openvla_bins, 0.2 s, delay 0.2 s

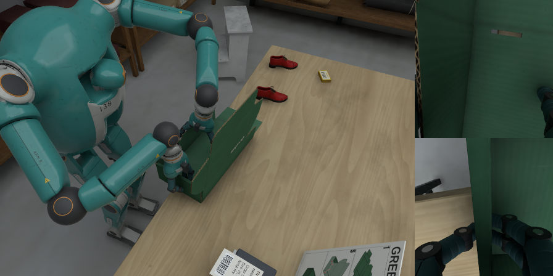R -81 157 981, 13 71 70, 56 -63 54, 3, tips 0 -10 144, 12 10 146, -12 10 146. L -33 13 1113, -13 61 78, 87 45 -21, 126, tips 0 75 145, 12 -74 147, -12 -74 146. Base. Camera 1674, -1 -66 -75

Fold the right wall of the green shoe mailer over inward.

137 132 125 128 119 118 0 128 128 128 128 128 128 128 128 128 127 132 127 128 118 117 244 128 127 129 128 128 128 128 128 128 128 128 128
